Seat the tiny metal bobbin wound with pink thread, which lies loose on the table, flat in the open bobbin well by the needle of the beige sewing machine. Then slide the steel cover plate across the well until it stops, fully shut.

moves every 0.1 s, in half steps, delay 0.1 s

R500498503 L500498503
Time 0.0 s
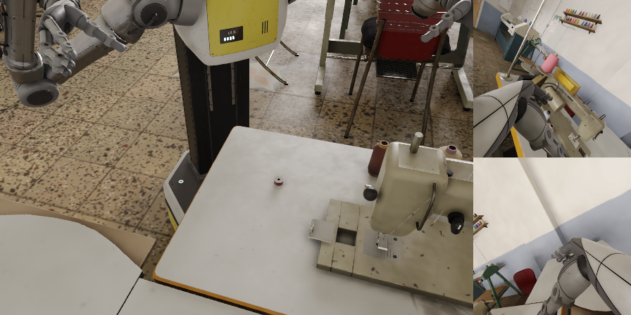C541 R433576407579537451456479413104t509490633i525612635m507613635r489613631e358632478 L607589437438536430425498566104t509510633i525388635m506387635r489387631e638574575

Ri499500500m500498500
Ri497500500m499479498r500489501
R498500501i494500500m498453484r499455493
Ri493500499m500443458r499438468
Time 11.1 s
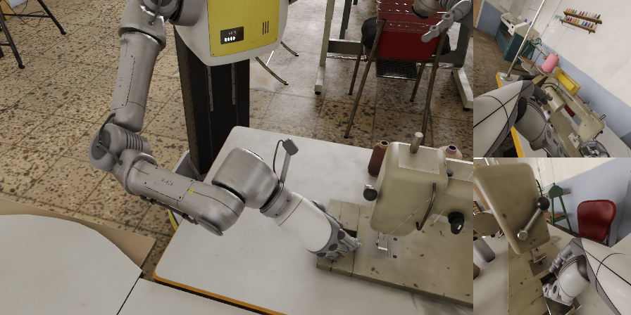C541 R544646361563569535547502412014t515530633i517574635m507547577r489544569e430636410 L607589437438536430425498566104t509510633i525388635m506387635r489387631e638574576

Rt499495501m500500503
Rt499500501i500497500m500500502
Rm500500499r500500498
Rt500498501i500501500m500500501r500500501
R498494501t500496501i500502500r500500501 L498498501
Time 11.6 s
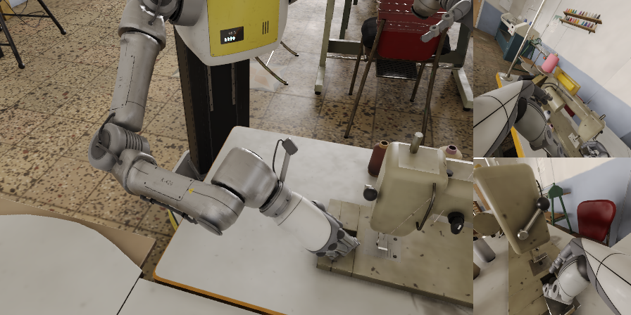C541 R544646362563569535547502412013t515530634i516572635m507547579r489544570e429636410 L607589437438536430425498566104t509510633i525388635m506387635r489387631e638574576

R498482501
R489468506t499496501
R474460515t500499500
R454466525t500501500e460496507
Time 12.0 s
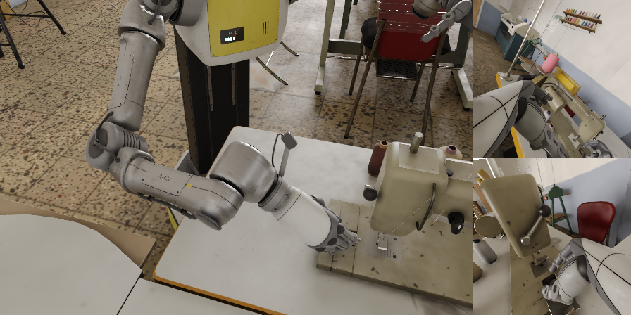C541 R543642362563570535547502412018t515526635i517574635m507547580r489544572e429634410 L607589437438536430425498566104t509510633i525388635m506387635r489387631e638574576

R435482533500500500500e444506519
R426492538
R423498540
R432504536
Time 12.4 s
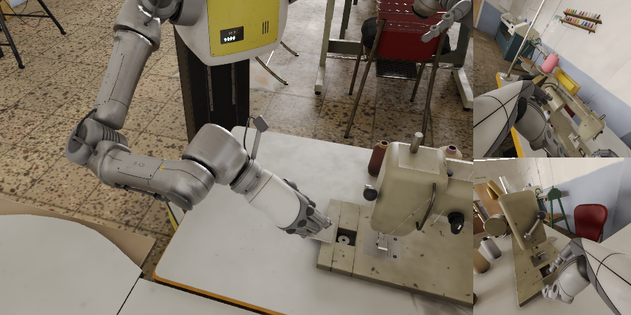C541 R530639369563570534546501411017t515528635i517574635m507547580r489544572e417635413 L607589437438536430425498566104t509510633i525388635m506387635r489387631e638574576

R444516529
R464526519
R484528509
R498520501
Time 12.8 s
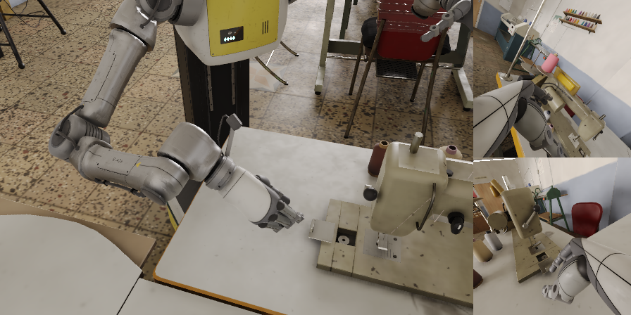C541 R520643373563570535547502412017t515528635i517574635m507547580r489544572e405636419 L607589437438536430425498566104t509510633i525388635m506387635r489387631e638574576

R501510502
hold
hold
hold
R506500498
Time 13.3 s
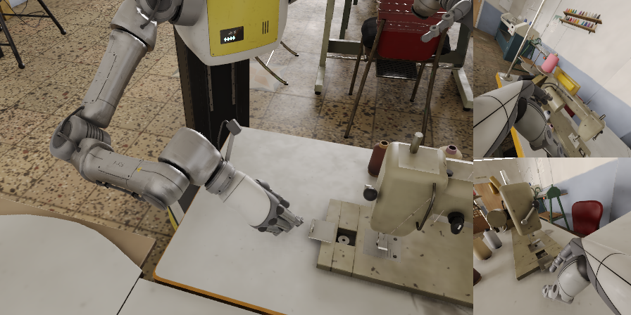C541 R520645374563570535547502412017t515528635i517574635m507547580r489544572e405637420 L607589437438536430425498566104t509510633i525388635m506387635r489387631e638574575

R514500495
R520498493
R522498493
R527498492
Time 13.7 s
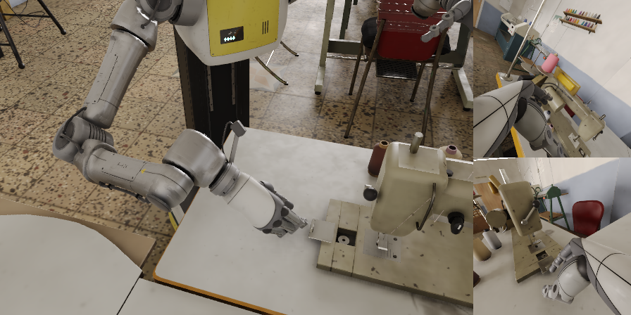C541 R523645373563570535547502412017t515528635i517574635m507547580r489544572e407637418 L607589437438536430425498566104t509510633i525388635m506387635r489387631e638574576

R531498492
R533498490e536504488
R531498492e536504488
R527498492e530502490
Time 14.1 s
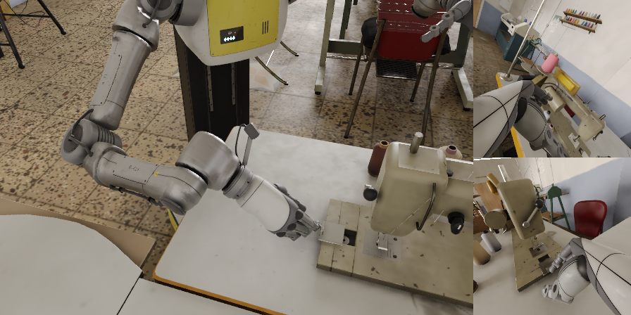C541 R529645371563570535547502412016t515528635i517573635m507547580r489544572e413637416 L607589437438536430425498566104t509510633i525388635m506387635r489387631e638574576

R522498493e526500491
R516498495
R512500496i499501500
hold
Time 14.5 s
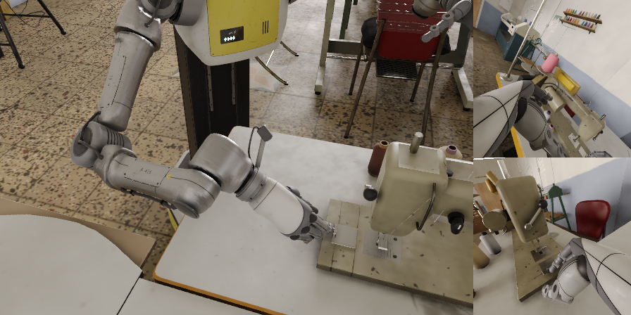C541 R534645369563570535547502412016t515528635i517573635m507547580r489544572e418638414 L607589437438536430425498566104t509510633i525388635m506387635r489387631e638574576

hold
hold
R491494504t499497500i499506501
R479486508t499494500i499511501
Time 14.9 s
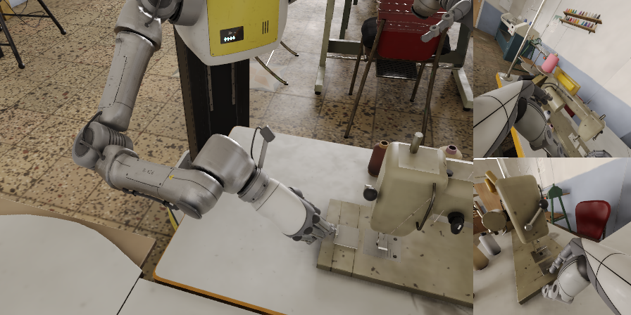C541 R535645369563570535547502412016t515528635i516573635m507547580r489544572e419638414 L607589437438536430425498566104t509510633i525388635m506387635r489387631e638574576

R465474506t499491499i500511500
R455462504t499490499i501509499
R449448498t498489500i500508500
R444438495t498489500i500509500
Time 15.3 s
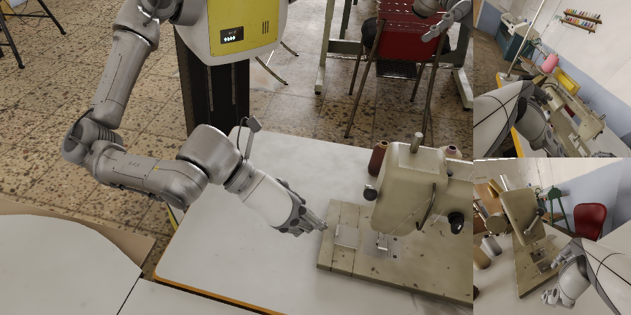C541 R528639369563570535547502412033t513517634i516586635m507547580r489544572e414635414 L607589437438536430425498566104t509510633i525388635m506387635r489387631e638574576

R441434491t498489500i500510500
R441436491t498489500i500511500e469470496
R450444493t498490500i500511500e476476498
R459454496t498490500i500510500
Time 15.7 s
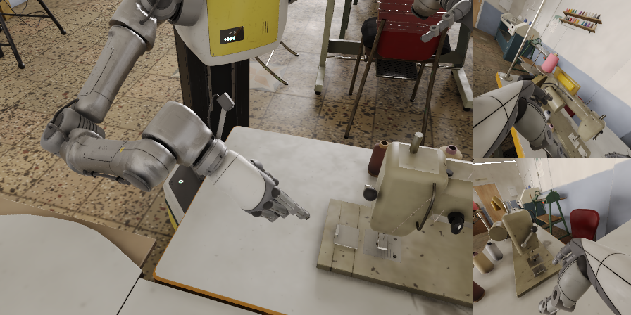C541 R516626367563570535547502412055t511502634i516600636m507547580r489544572e406628413 L607589437438536430425498566104t509510633i525388635m506387635r489387631e638574576

R470466497t499490499i501509499
R479476498t499493499i501506499
R489486498
hold
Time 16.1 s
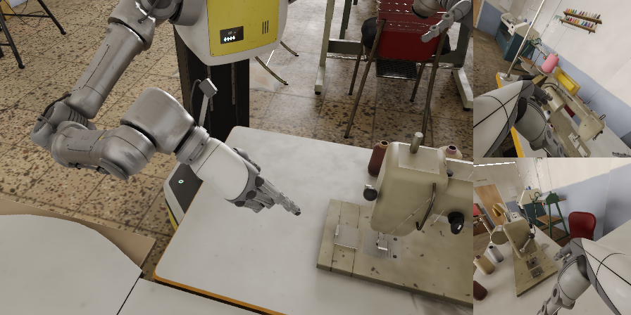C541 R510620366563570535547502412072t509491633i517611635m507547580r489544572e402625413 L607589437438536430425498566104t509510633i525388635m506387635r489387631e638574576

hold
hold
hold
hold
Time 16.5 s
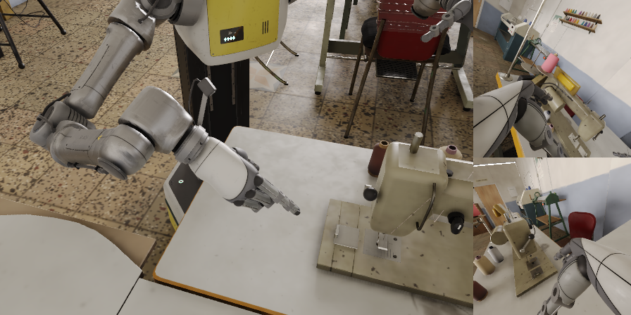C541 R510620366563570535547502412073t509490633i517612635m507547580r489544572e402624413 L607589437438536430425498566104t509510633i525388635m506387635r489387631e638574575

hold
hold
hold
hold
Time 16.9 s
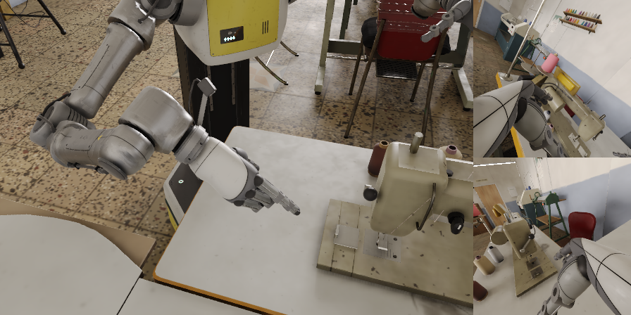C541 R510620366563570535547502412073t509490633i517612635m507547580r489544572e402624413 L607589437438536430425498566104t509510633i525388635m506387635r489387631e638574576

hold
hold
hold
hold
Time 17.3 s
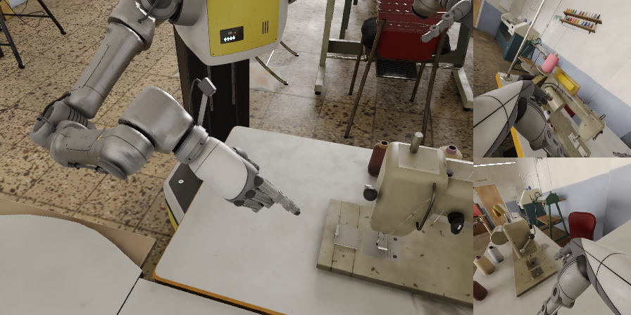C541 R510620366563570535547502412073t509490633i517612635m507547580r489544572e402624413 L607589437438536430425498566104t509510633i525388635m506387635r489387631e638574576

hold
hold
hold
hold
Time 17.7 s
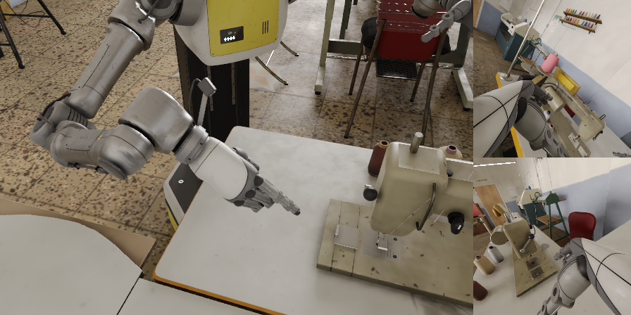C541 R510620366563570535547502412073t509490633i517612635m507547580r489544572e402624413 L607589437438536430425498566104t509510633i525388635m506387635r489387631e638574576

done
